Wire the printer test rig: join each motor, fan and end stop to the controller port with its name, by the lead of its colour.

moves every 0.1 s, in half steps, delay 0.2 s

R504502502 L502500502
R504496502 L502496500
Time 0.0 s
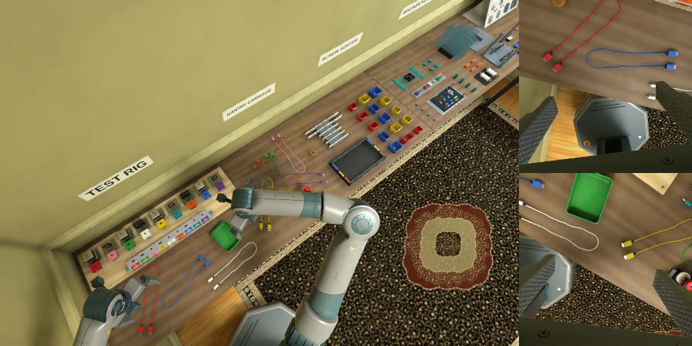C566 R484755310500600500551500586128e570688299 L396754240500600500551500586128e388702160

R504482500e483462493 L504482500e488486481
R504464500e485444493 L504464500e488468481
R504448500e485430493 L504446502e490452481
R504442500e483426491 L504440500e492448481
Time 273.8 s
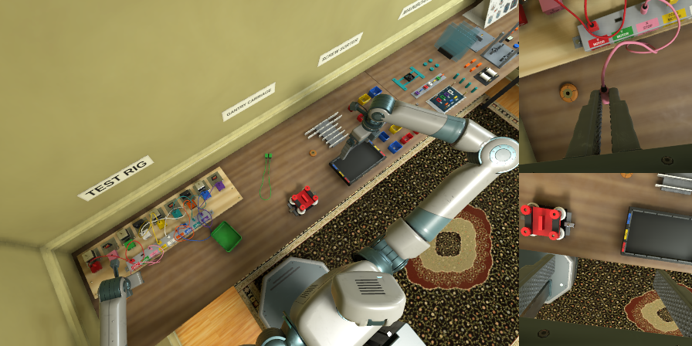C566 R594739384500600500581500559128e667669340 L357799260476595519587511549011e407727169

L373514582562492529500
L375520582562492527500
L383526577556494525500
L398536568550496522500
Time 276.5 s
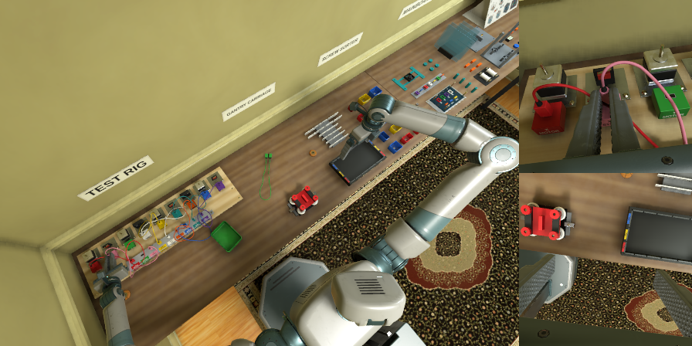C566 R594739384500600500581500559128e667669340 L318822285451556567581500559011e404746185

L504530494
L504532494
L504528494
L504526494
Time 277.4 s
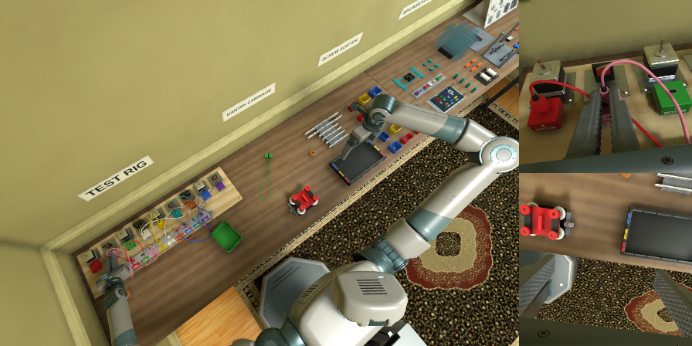C566 R595739384500600500581500559128e667669340 L319825285449553568580500559011e405751185

L502498498496500498513
hold
hold
hold
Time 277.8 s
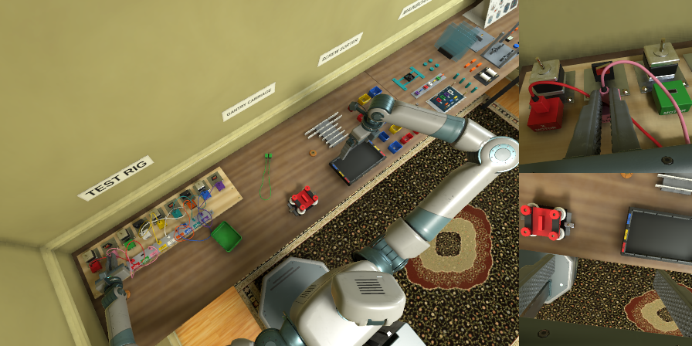C566 R594739384500600500581500559128e667669340 L319825285451556567581501559023e404747185

hold
L504494494
L509488489
L514474481
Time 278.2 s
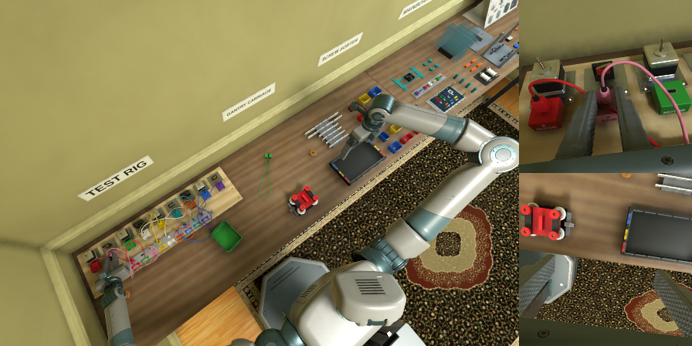C566 R594739384500600500581500559128e667669340 L319824285451556567581501559024e404747185

L520462476
L522442474
L522424474500500500500
L520408478
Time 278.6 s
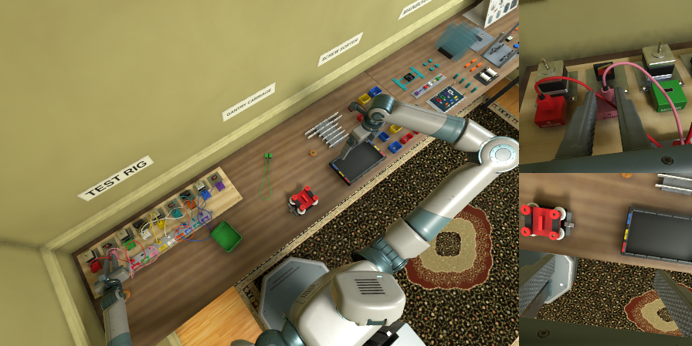C566 R594739384500600500581500559128e667668340 L320821282451556567581500559024e404742182

L518398481
L517396485
L515402489
L513424491
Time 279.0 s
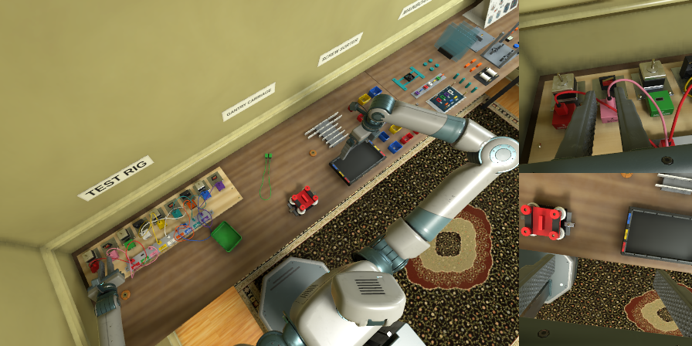C566 R594739383500600500581500559128e667668340 L323803277451556567581501559024e407734170

L509446493
L504470496
L502486498
hold
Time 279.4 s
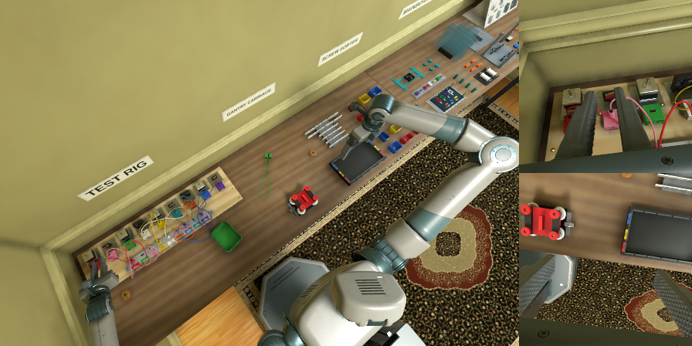C566 R594739384500600500581500559128e667668340 L325790276451556567581501559024e409731165

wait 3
L502502498
hold
L502502498
hold
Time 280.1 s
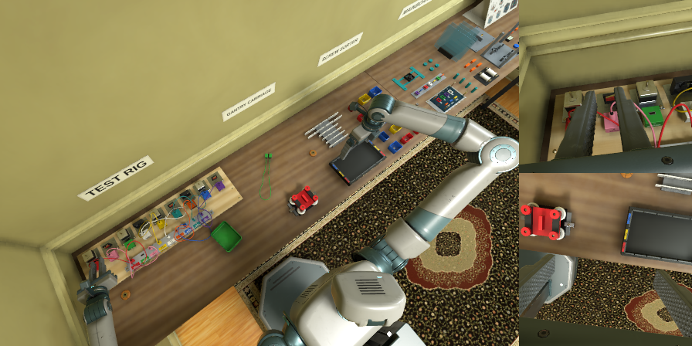C566 R594739384500600500581500559128e667668340 L325789276451556567581500559024e409731165

hold
B499496500
B495486500
B490472499
B485459499
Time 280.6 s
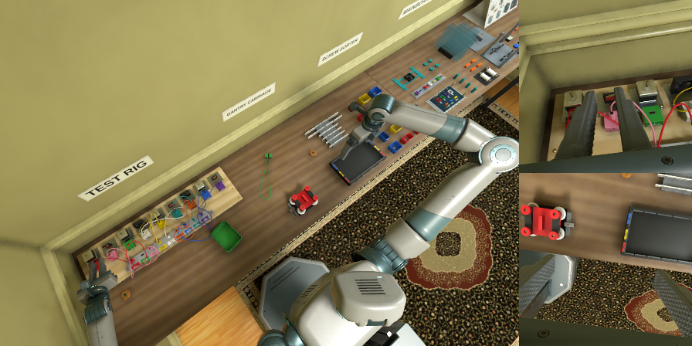C566 R595738384500600500581500559128e670668340 L326790276451556567581500559024e411731166

B482451499
L510494501 B481447499
B482449499
B484456499
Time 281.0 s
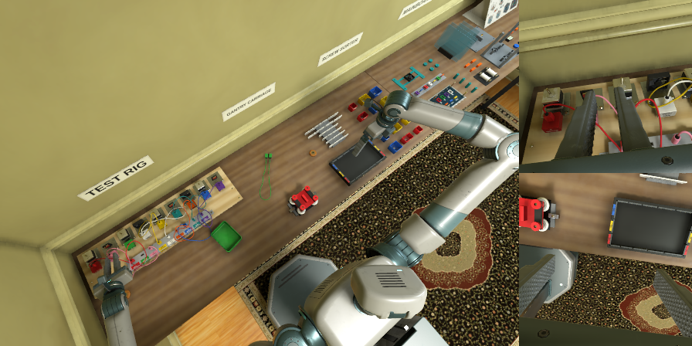C566 R615739389500600500581500559128e691669346 L346788282451556567581501559024e432731172

B488467499
B493481499
hold
hold
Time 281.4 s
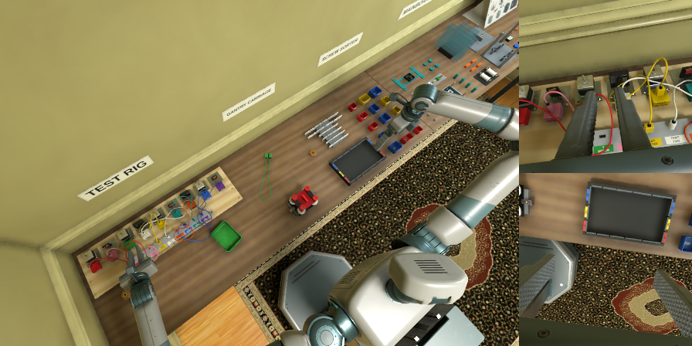C566 R634739395500600500581501559128e706668350 L364788288451556567581501559024e447732177

hold
hold
hold
hold
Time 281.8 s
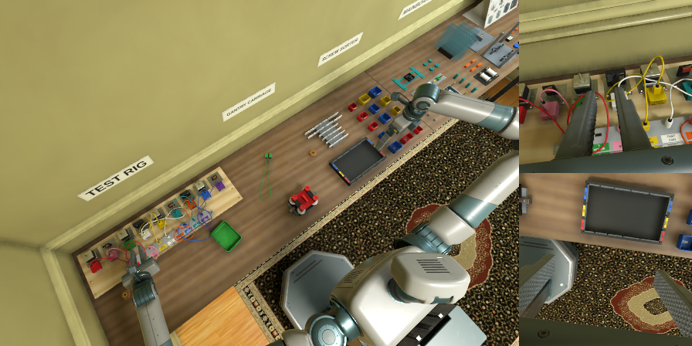C566 R632739394501600500581500559128e706668350 L363790288451556567581500558024e446731177

hold
hold
hold
hold
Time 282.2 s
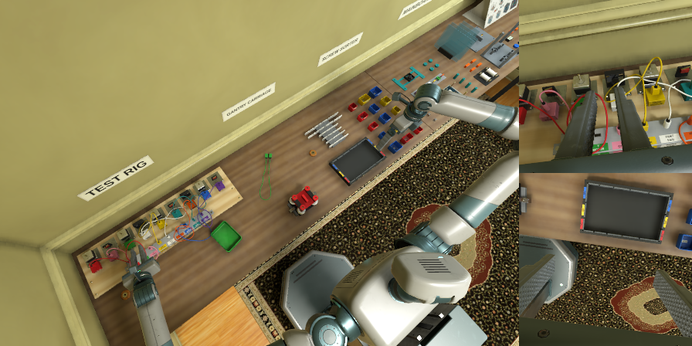C566 R634739395500600500581500559128e706669350 L364789288451556567581500558024e447731177

hold
hold
L517502511496506506500
L534506527489516513500
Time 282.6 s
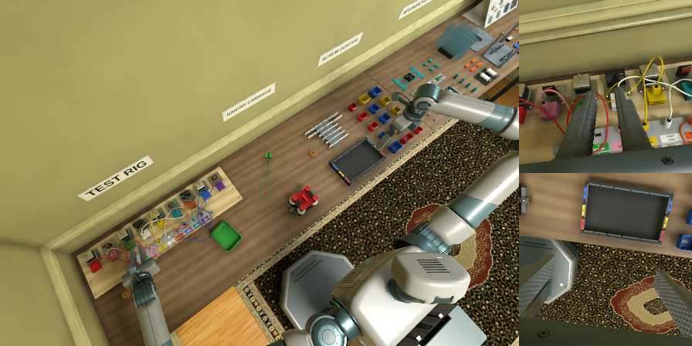C566 R634739395500600500581500559128e706668350 L364789288451556567581500558024e447731177

L562510553480530524500
L586514575473542534503
L605516593468550542500
L614516600466554545500
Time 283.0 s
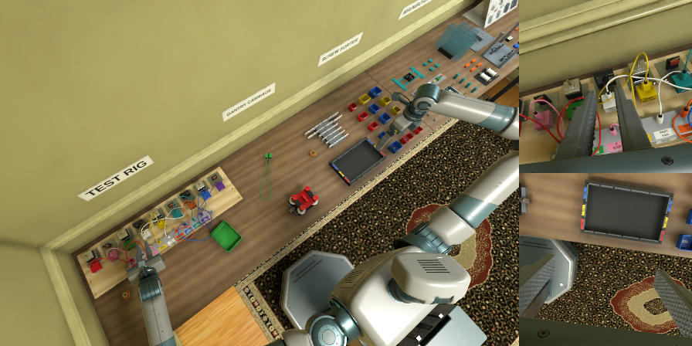C566 R633739394500600500581500559128e706668350 L373791296455557569588517544027e446732179

L618516602468558548500e481496555
L620518602468560548500e481492563
L618518602470560548500e480492575
L618518602472560548500e481494579
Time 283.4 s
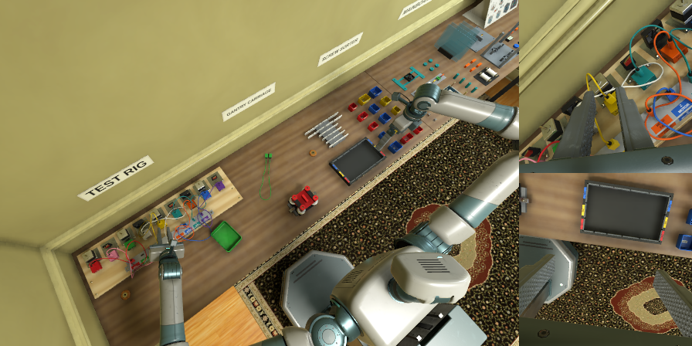C566 R634739395500600500581500559128e706668350 L391793312461559571589545511027e444732185

L618518602476560548500e483494585
L618518602478560550503e484490593
L618518602480560551500e488488599
L618516604480562551500e491486606
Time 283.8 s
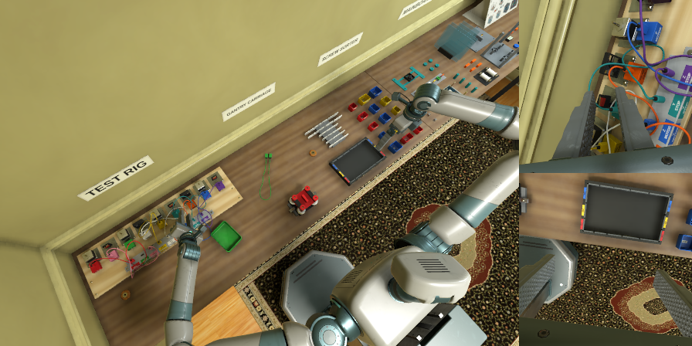C566 R634739395500600500581500559128e706668350 L414797333471561573564570467030e440731203

L618514602482562551500e497484612
L618514602484562553500
L618514600486562553500
L618514602488562553500
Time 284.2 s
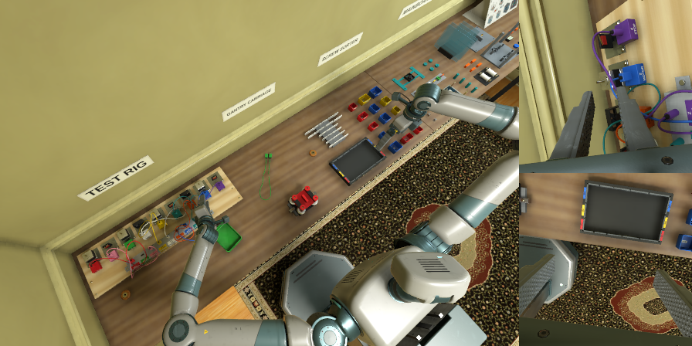C566 R634739395500600500581500559128e706668350 L435800352480562576521578441030e439729222

L618514602492562553500
L618516602494560554500
L616516600496560554500e539474634
L616518600496560554500
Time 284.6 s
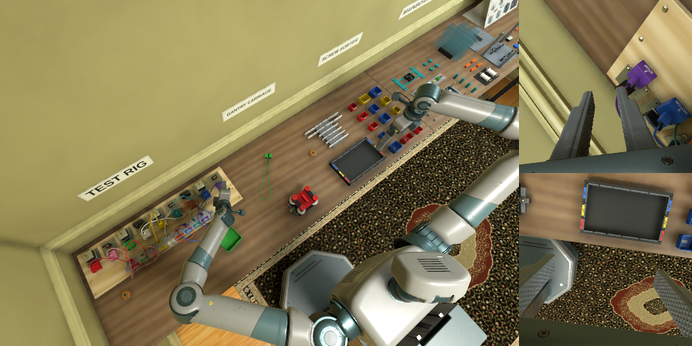C566 R634739395500600500581500559128e706668350 L456802371488562578471573438030e442726244

L616518600498560554500
L616522600499560556500
L616522600501560556500
L614522600503560556500
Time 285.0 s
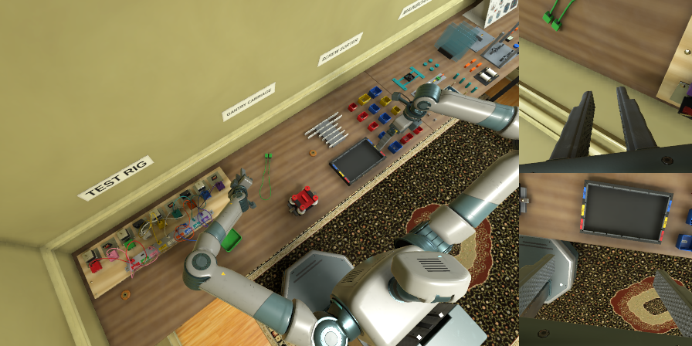C566 R634739395500600500581500559128e707668350 L477806390497561579428553456030e452722268

L614522600506560555500
L612524598508558555500
L605530589510552551500
L594536578510546545500
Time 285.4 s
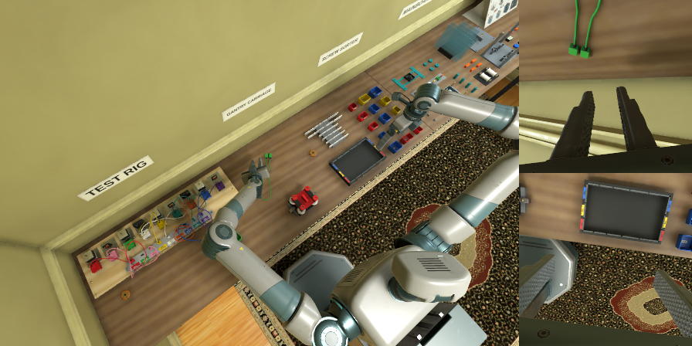C566 R634739395500600500581500559128e707668350 L497810409506560580404524489030e467721290

L566550556507532533500
L540560531504520520500
L517556511
L506544500
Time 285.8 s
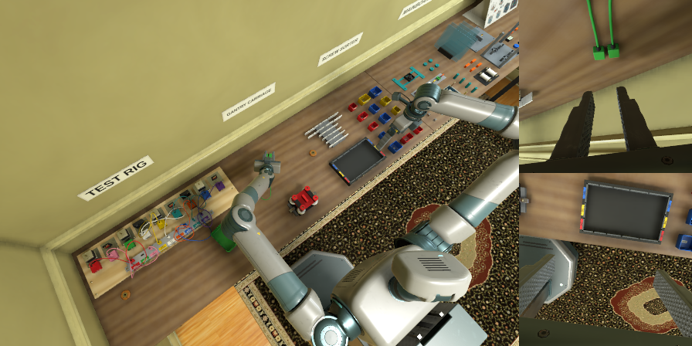C566 R634739395500600500581500559128e706668350 L511818420511558581401501512030e479728302

L500524498502500500500
L500510498
hold
hold
